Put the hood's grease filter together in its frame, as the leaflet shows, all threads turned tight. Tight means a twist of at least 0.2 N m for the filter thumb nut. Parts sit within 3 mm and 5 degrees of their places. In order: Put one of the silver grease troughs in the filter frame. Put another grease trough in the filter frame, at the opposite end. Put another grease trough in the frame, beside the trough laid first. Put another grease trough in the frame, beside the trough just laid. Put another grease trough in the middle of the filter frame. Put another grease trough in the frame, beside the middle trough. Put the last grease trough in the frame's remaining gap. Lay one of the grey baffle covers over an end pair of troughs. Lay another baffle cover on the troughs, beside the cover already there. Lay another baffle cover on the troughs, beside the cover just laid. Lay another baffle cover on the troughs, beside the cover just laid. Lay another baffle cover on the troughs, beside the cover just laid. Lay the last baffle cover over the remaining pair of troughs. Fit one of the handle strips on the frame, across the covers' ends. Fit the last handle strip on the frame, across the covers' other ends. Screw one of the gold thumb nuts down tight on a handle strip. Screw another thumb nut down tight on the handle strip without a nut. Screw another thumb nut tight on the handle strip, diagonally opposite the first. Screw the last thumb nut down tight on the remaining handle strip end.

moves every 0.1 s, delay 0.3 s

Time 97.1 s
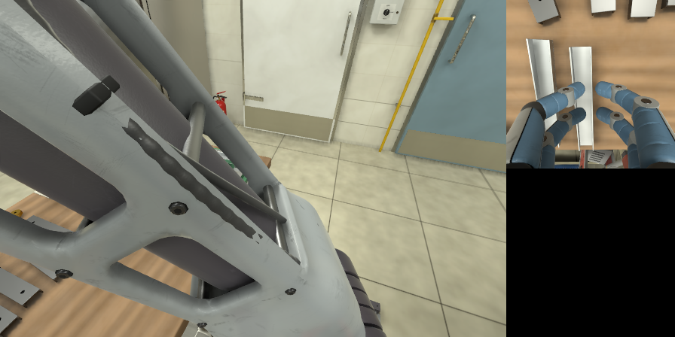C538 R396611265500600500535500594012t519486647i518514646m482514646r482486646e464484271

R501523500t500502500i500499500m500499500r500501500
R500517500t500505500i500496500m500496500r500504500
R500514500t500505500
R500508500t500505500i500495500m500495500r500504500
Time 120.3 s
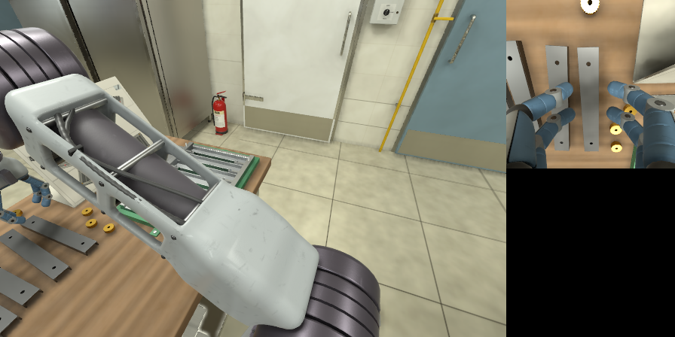C538 R353611354500600500536500593041t519471646i518529646m482529647r482471646e435521315

R501523500t500501501i500499500m500498500r500501501
R500517500500500501500t500504501i500495500m500494500r500504501
R500513500
R500508500t500506500i500495500m500494500r500505500
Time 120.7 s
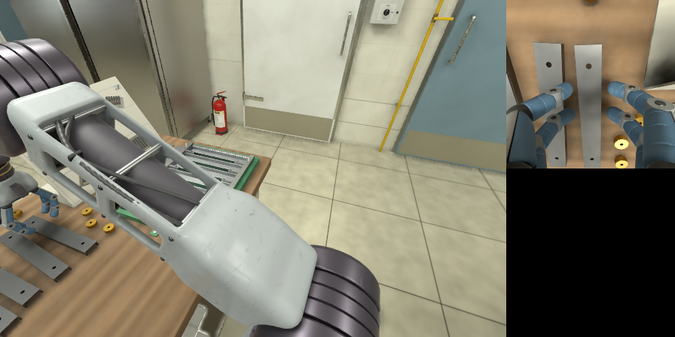C538 R354622353501600500536500593041t519471646i518529646m482529647r482471646e433524316

R500504500t500501499i500495500m500499499r500506499
Ri500499500r500501499
Rt500508498i500492498m500490497r500509497
Rt500514496i500483494m500481494r500518494
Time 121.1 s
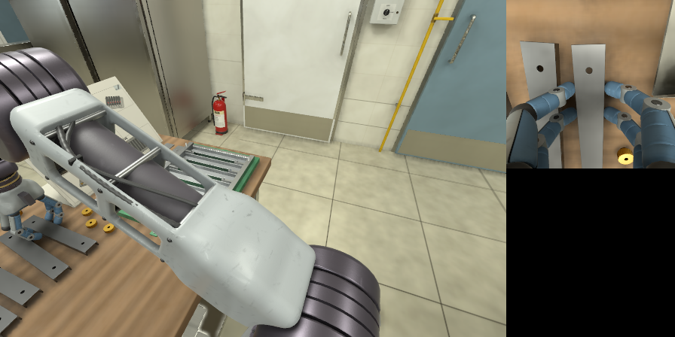C538 R354627353500600500535500594034t519475647i518525646m482524647r482474647e432527316

Rt500518494i500476491m500475491r500525491
Rm500475491
R500496500r500523492
R500489500
R501476501
R503464501
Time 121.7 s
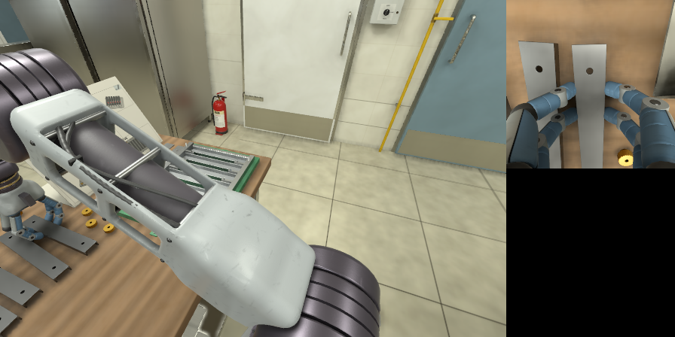C538 R354627353500600500535500594030t519477646i518523646m482523646r482477646e432527316

R517461505
R538469510
R553481520
R557492529499499499500
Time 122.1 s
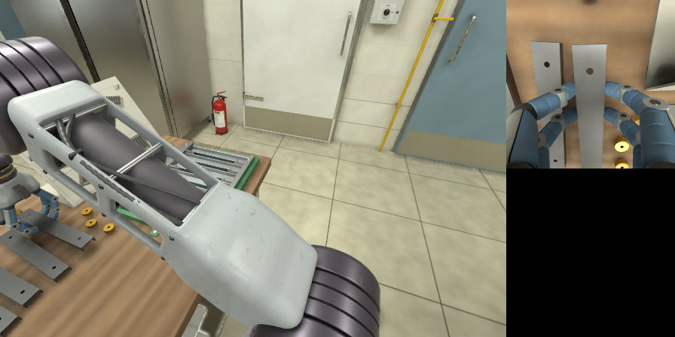C538 R355619353500600500535500593030t519477646i518523646m482523646r482477646e434522316

R555498539
R552500545
R549499548
R548500548
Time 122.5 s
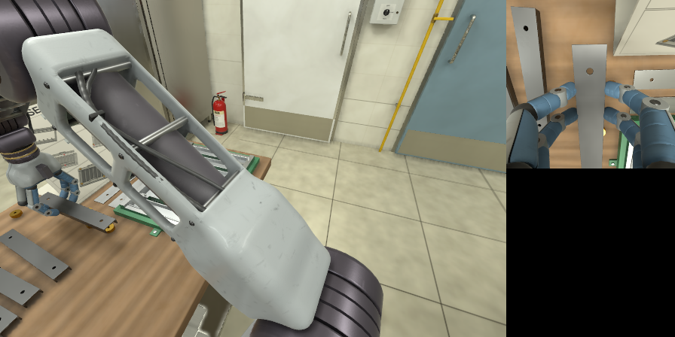C538 R373610360499600500535500594030t519477646i518523646m482523646r482476646e447508318

R548500548
R548500549501499500500
R548499549
R548499549
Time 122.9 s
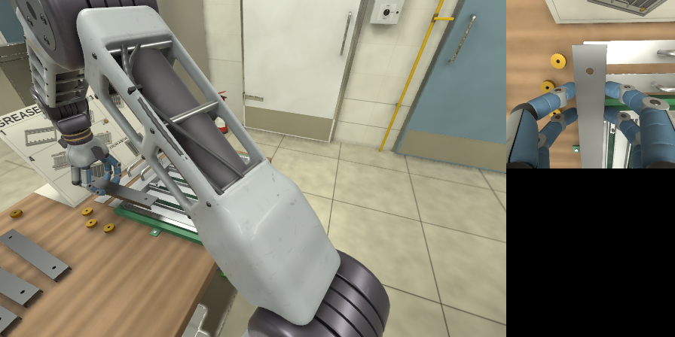C538 R394610379500600499535501594030t519477646i518523646m482523646r482476646e457503326

R547500549
R548500549
R548501548
R548503548
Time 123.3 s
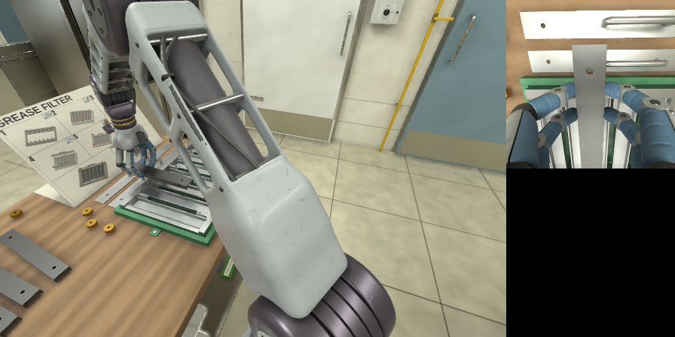C538 R413610399499600500534500594030t519477646i518523646m482523646r482476646e467503336

R546506547
R544509544500499500500
R537509537
R528508528
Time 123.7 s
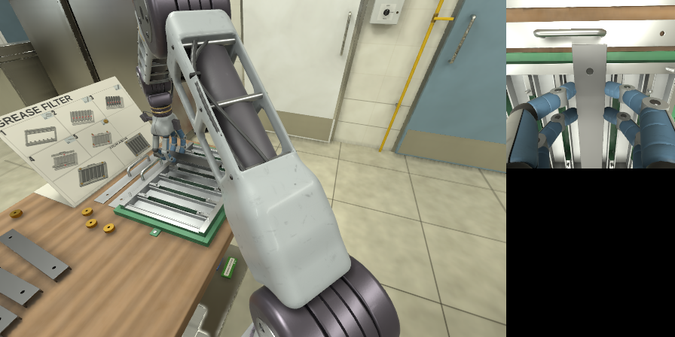C538 R433611418499600500534500594030t519477646i518523646m482523646r482476646e476506346

R516505517
R507502507
hold
hold
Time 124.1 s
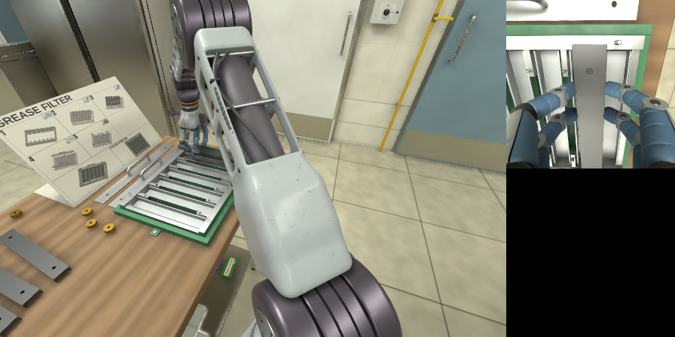C538 R448614433499600499533501594030t519477646i518523646m482523646r482476646e483513355

R500500500500500499500
hold
hold
R499501499501502500500
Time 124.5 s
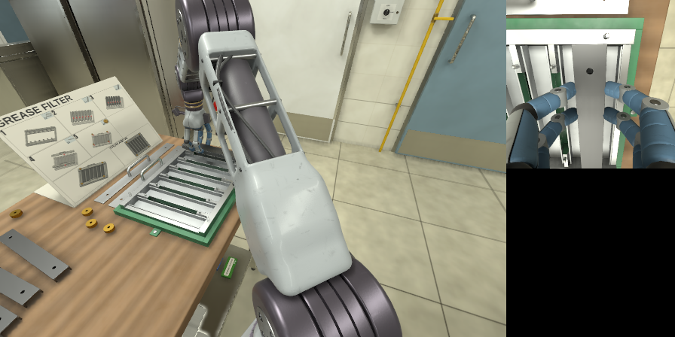C538 R450615435499600500533500594030t519477646i518523646m482523646r482476646e484514356

R498502499501503501500i500476490m500476491
R498503499
R500504500501499502500
R500505500
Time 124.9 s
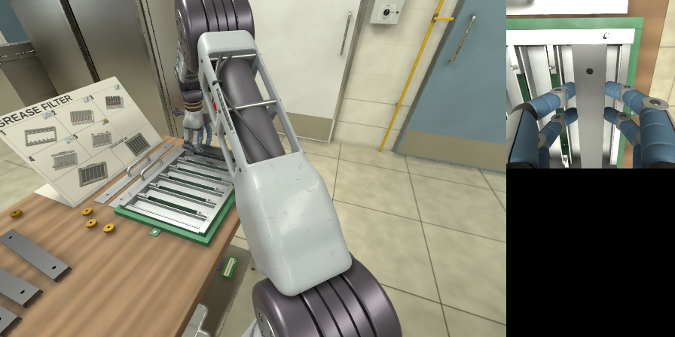C538 R450615435500600501534500594030t519477646i518523646m482523646r482476646e484514356

R501505500
R502505499
R503504498
R502504499499500498500
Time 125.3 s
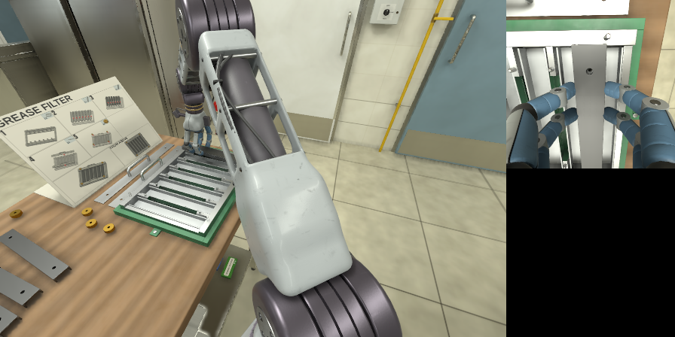C538 R450617435497600502534499594030t519477646i518523646m482523646r482476646e484513356

R500505500499500497500
R499506501499500496500
R499505500499500497500
R499505500
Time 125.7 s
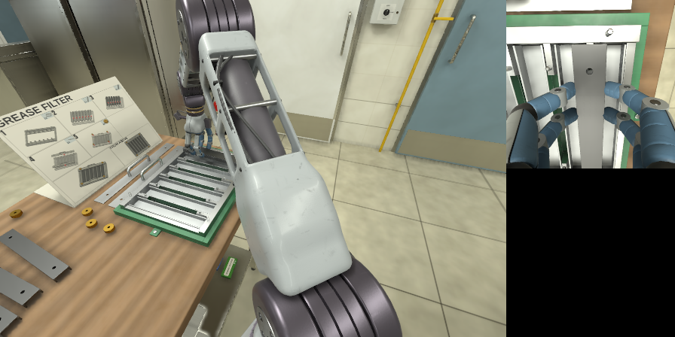C538 R451619435499600501534500594030t519477646i518523646m482523646r482476646e484514357

R500504500
R500505500
R500504500
hold
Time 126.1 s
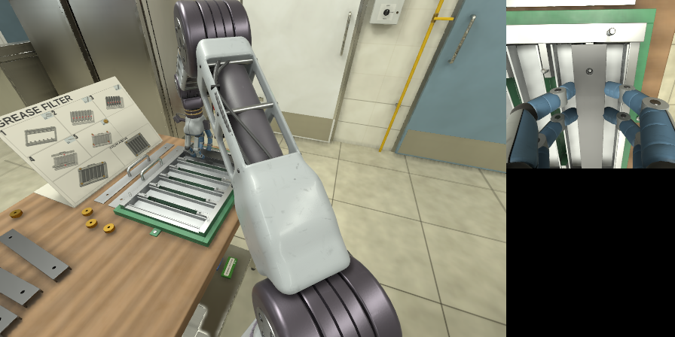C538 R450621435502600500534500594030t519477646i518523646m482523646r482476646e482516358

hold
R500500500
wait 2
Rt500508498i500488497m500488497r500512497
Rt500501500i500499500m500499500r500501500
Rt500499500i500501500m500501500r500499500
hold
R500501500t500499500i500500499m500500499r500500499
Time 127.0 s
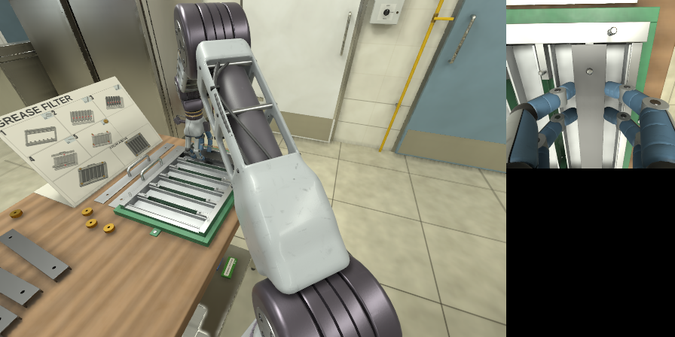C538 R450623435502600500534500594031t519476646i518523646m482523646r482476647e482517358

Ri500501500m500501500r500499500
Rt500498500i500502500m500502500r500498500
hold
Ri500501500
Rm500501500
R500495500i500501500m500501500
R500487500m500501500
R496476496t500498500i500502500m500502500r500499500
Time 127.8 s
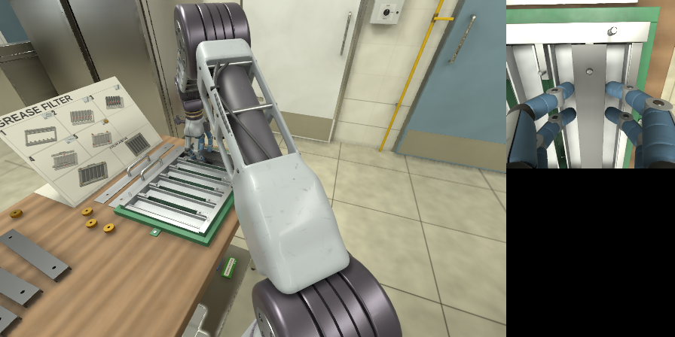C538 R450623435502600500534500594038t519473647i518527646m482526646r482473647e482517358

R488467490
R476469479500501500500
R464482467r500499500
R456494458500501500500
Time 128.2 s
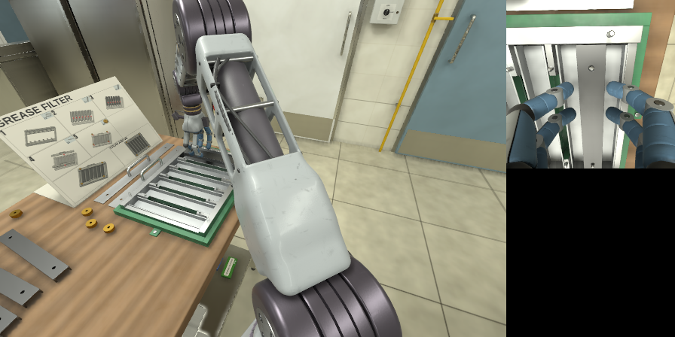C538 R449616434502600500534499594040t519472647i518528646m482528646r482472647e483515357

R453498455500501500500
R453499455499502500500
R452500456
R452501456500501501500
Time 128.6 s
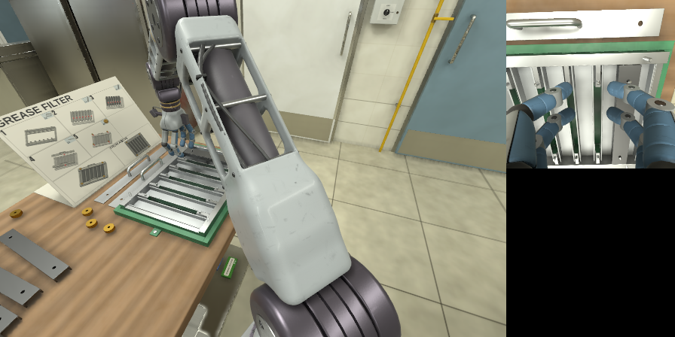C538 R434610420502600500535499594042t519471647i518529646m482529646r482471647e477508348

R453500456500501501500
R453500456500502501500
R452500456
R452500455
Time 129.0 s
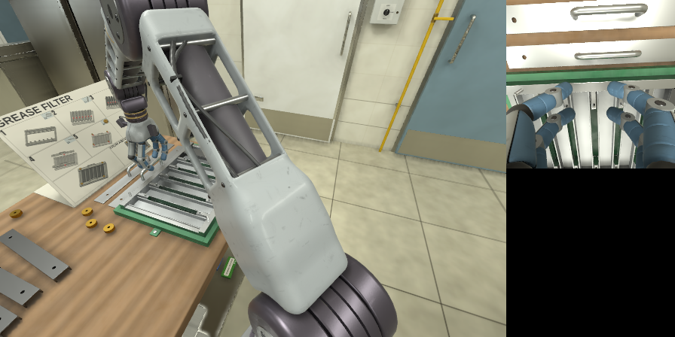C538 R415610402502600500537499593042t519471647i518529646m482529646r482471647e468505339

R453500456499501500500
R453501456499502500500
R453501456500502501500
R452500456500501501500
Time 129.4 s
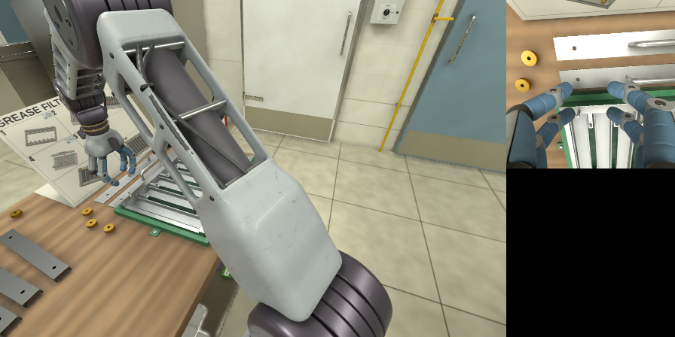C538 R395610384501600500539499592042t519471647i518529646m482529646r482471647e459505330

R453500456500501501500
R452500456
R452500455500502501500
R454501457
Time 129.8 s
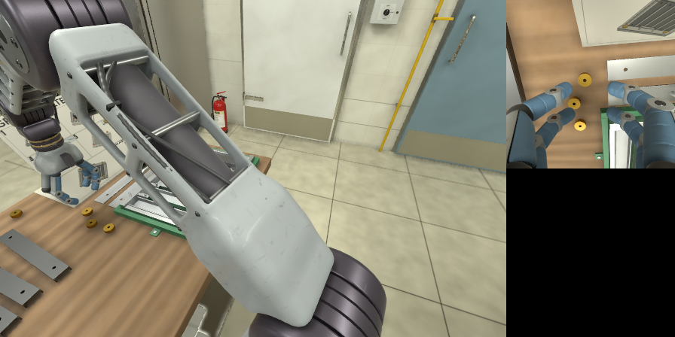C538 R376610367501600500541500591042t519471647i518529646m482529646r482471647e449508322

R457501460
R464501467499501500500
R473500475
R484500485
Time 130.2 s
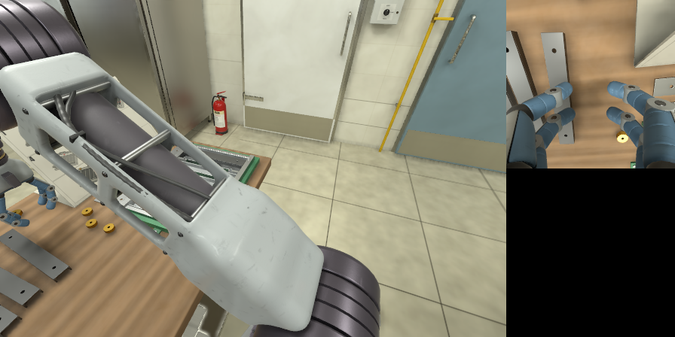C538 R357610349500600500543500590042t519471647i518529646m482529646r482471647e439514313

R493500493
hold
hold
hold
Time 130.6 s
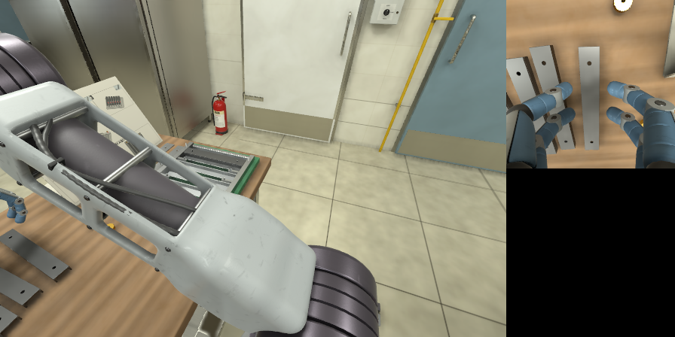C538 R347610340500600500544500590042t519471647i518529646m482529646r482471647e432522309

R501507500
R502515500
R502525500
R502530500
R502530500
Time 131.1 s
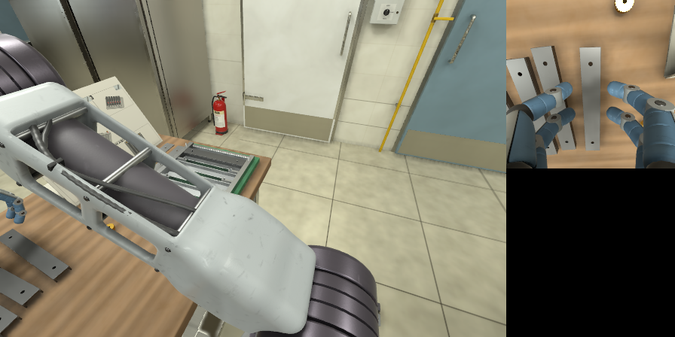C538 R347610340500600500544500590042t519471647i518529646m482529646r482471647e432522308

R502523500t500502500i500499500m500499500r500502500
R501517500t500505500i500496500m500495500r500505500
R500514500
R500508500t500505500i500496500m500495500r500505500
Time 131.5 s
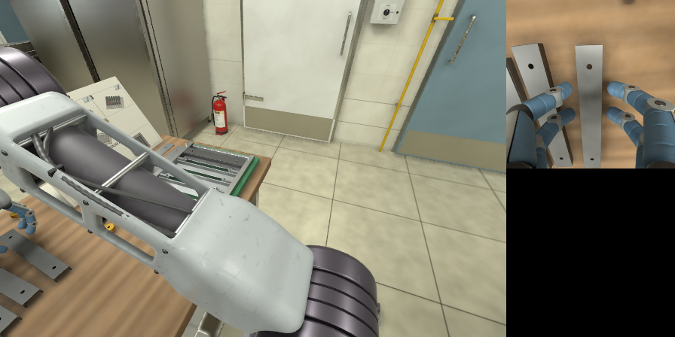C538 R348622340500600499544500590042t519471647i518529646m482529646r482471647e430525309

R500504500t499500500i500496500m500499500r500505500
Rt500503499m500496499r500504499
Rt500509497i500488497m500487496r500513496
Rt500516495i500480493m500478492r500521492
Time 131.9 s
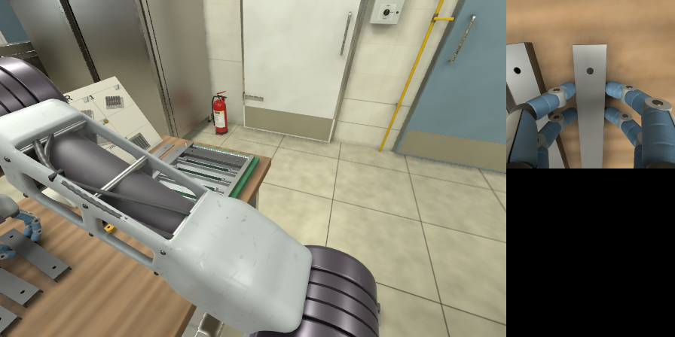C538 R348627340500600499543500590034t519475647i518526646m482525647r482475647e429528310

Rt500516494i500477491m500476491r500524491
Rm500477492
R500496500i500478492
R500488500r500522492
R501476501t500515495
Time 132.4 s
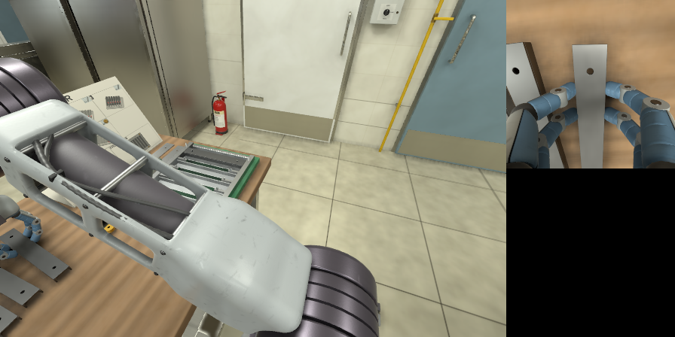C538 R348628340500600500543500590030t519477646i518524646m482523646r482477646e429528310

R503464503
R514462512
R531470525500499500500
R546483536
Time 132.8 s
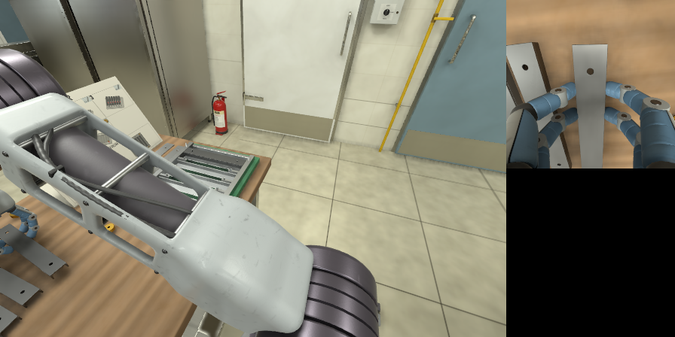C538 R348621340500600500543500590030t519477646i518524646m482523646r482477646e430525309

R552492541500498500500
R553498543
R552499544500498499500
R552500544500498499500
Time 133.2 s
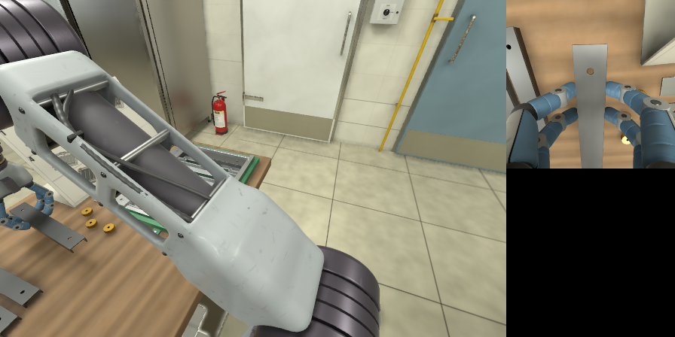C538 R362611351499600500543500590030t519477646i518524646m482523646r482477646e439514312

R551499544500498499500
R551500545500498500500
R551500545500498500500
R551500545
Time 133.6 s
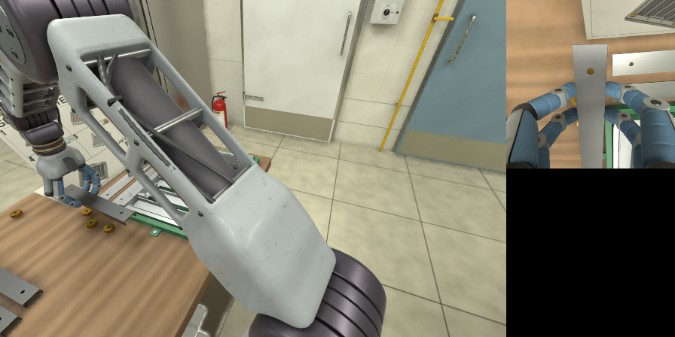C538 R383611368500600500540501592030t519477646i518524646m482523646r482477646e451505320

R551499545501498499500
R551499545501498499500
R551500545500498499500
R551501545500498499500
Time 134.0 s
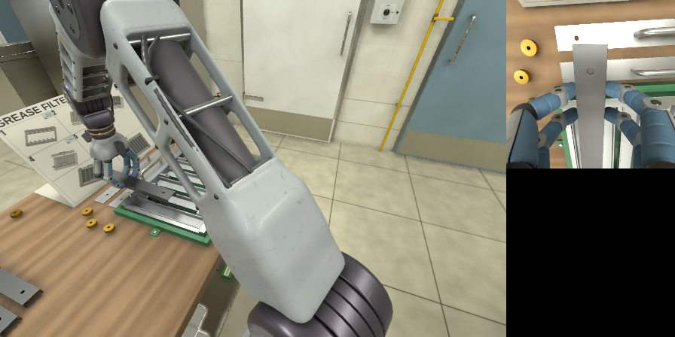C538 R404611387499600499538501593030t519477646i518524646m482523646r482477646e462502329

R551503545
R549505544500498500500
R546509541
R539509534
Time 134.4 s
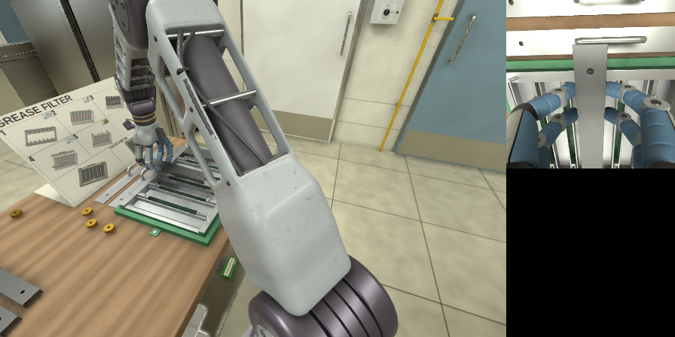C538 R425611405500600500535500594030t519477646i518524646m482523646r482477646e472502338

R529508526501499499500
R518504516
R507502507
hold
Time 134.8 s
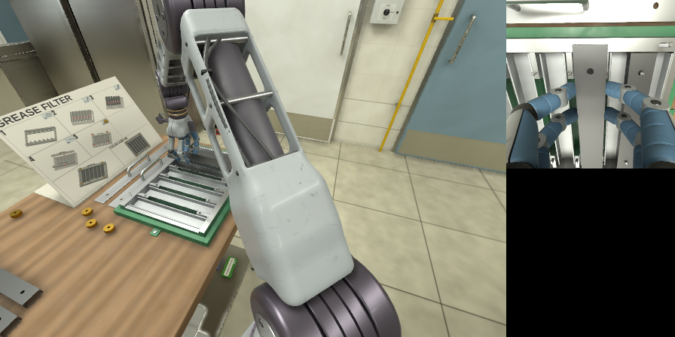C538 R443615420499600499533501594030t519477646i518524646m482523646r482477646e480505347

hold
hold
R499500499500501500500
R498501499501502501500
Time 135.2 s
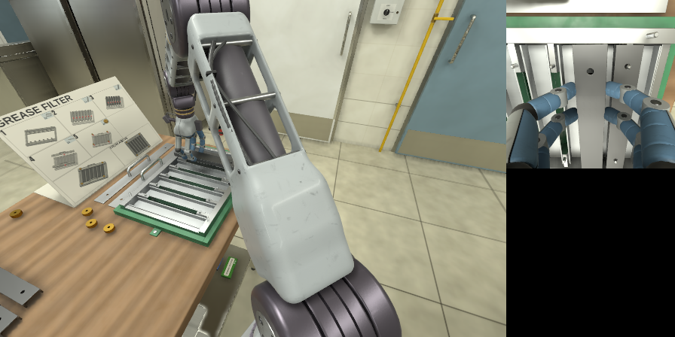C538 R446615423500600500532500595030t519477646i518524646m482523646r482477646e482507349

R498503500501502502500
R499504500501501502500
R501505500
R501505499500500501500
R502505499
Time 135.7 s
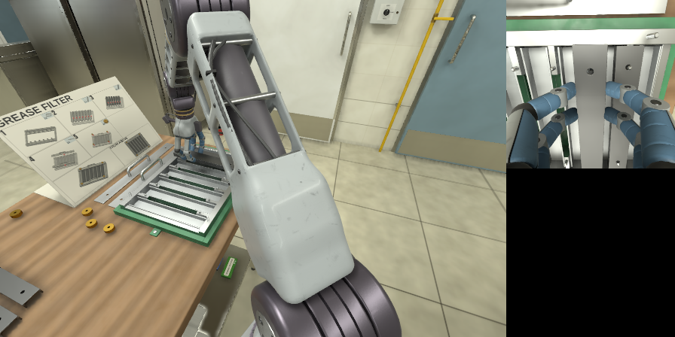C538 R445616423499600501534499594030t519477646i518524646m482523646r482477646e482506349

R503504499500500499500
R502504499499500498500
R500505500499500497500
R499506501499500497500
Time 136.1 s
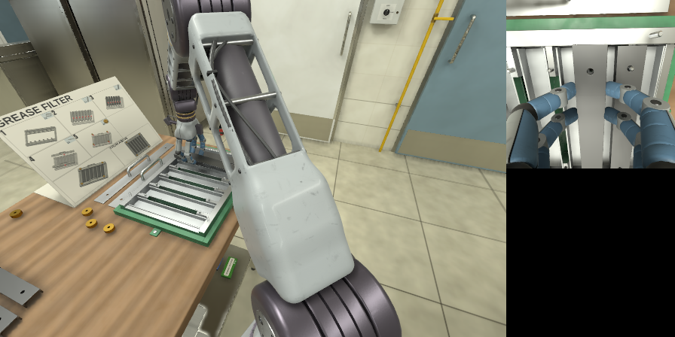C538 R445618423497600501534500594030t519477646i518524646m482523646r482477646e482507349

R499505500499500497500
R499505500
R499504500
R500503500
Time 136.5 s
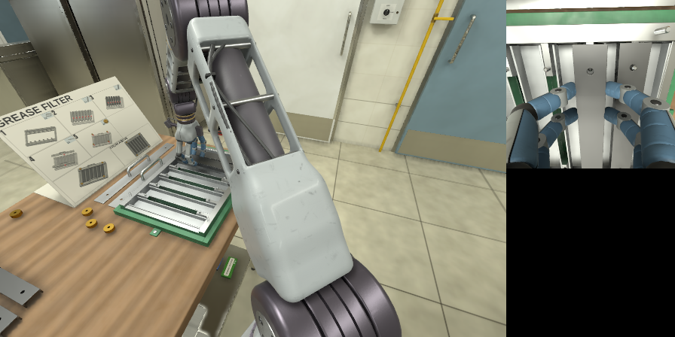C538 R446620423500600500534500594030t519477646i518524646m482523646r482477646e481508351

R500502500
hold
hold
hold
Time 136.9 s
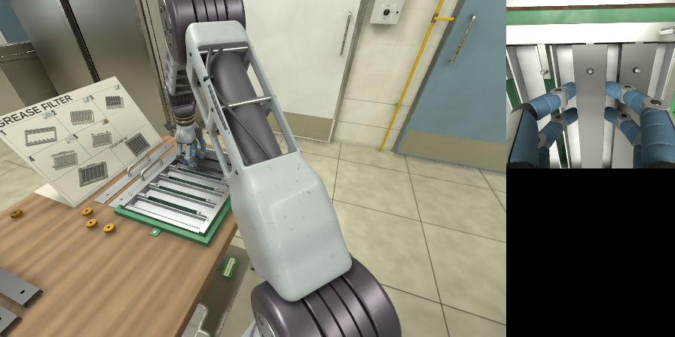C538 R445622423501600500534500594030t519477646i518524646m482523646r482477646e480510351

hold
R500500500t500511496i500483494m500483494r500517494
R500500499t500504499i500494498m500494498r500506498
Rt500499500i500501500m500501500r500499500
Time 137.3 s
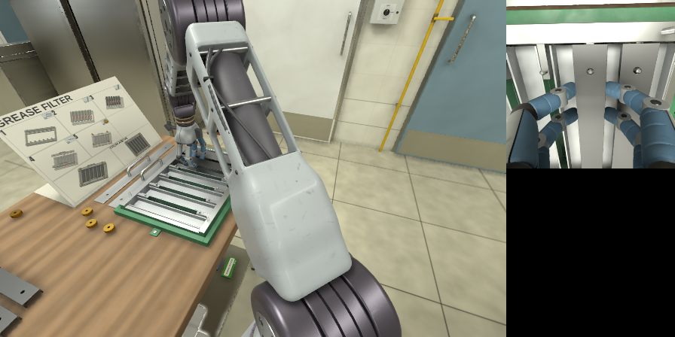C538 R446622423501600500534500594030t519477646i518524646m482523646r482477646e480510351

R499498498
R499491499t500499500r500499500
R498481498m500499500
R492471490t500498500i500500499m500500499r500498500
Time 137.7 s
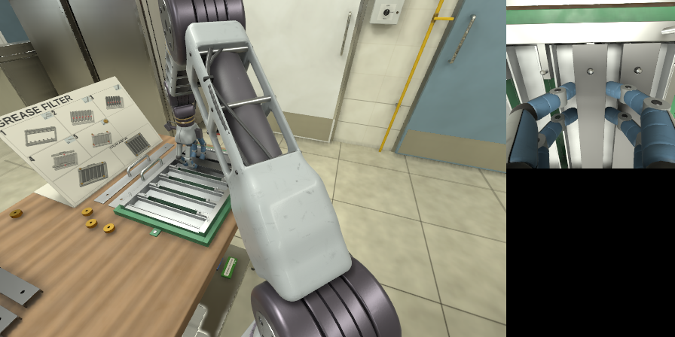C538 R445622422501600500534500594032t519476646i518525646m482525646r482476646e480510351

R482467480t500496500i500503500m500503500r500496500
R470476467500499500500
R461490457
R456498451t500499500
